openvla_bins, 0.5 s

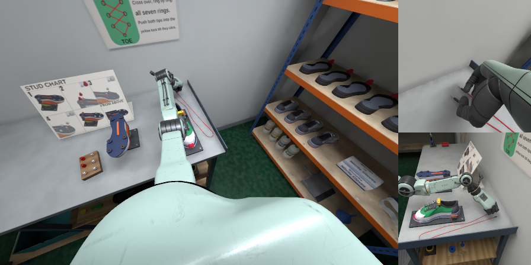R -193 -300 969, -27 38 88, 60 -65 47, 2, tips 22 41 129, 24 72 131, 8 52 90, -14 48 80. Base. Camera 652, 0 -59 -81

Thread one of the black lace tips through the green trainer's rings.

123 140 150 127 136 139 6 128 128 128 128 128 128 128 128 128 128 128 128 128 128 128
